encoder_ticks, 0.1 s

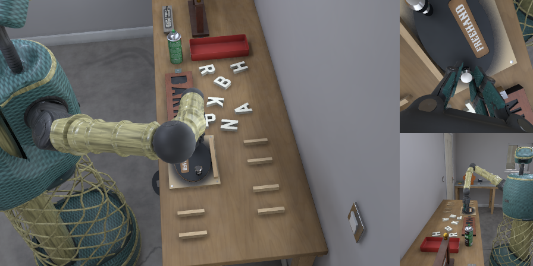R joints 136 55 27 130 -83 -57 -137, 552 -308 62, 0 0 -100, -27 96 0, 26. Torso joints 657. Camera 7 -1323 1470, 31 56 -77, 85 -53 -4
3598,2670,2350,3523,1101,1396,487,26,657

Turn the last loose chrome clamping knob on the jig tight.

3605,2662,2339,3524,1105,1408,747,0,657
